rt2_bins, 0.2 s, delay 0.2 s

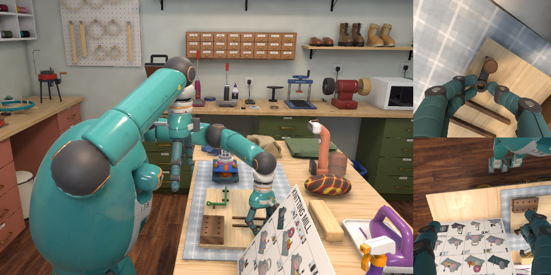R 307 -257 1218, 0 0 -100, 0 100 0, 126, tips 0 -75 146, 12 74 147, -12 74 147. L 527 -27 921, 0 -1 -100, -87 -49 0, 14, tips 0 16 146, 12 -15 147, -12 -16 148. Base. Camera 435 -989 1540, -9 95 -30, 100 9 1

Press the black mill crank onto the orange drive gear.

0 128 128 128 128 128 128 0 128 128 128 128 128 128 128 128 128 128 128 128 128 128 128 254 128 131 130 128 126 129 128 126 129 128 128 128
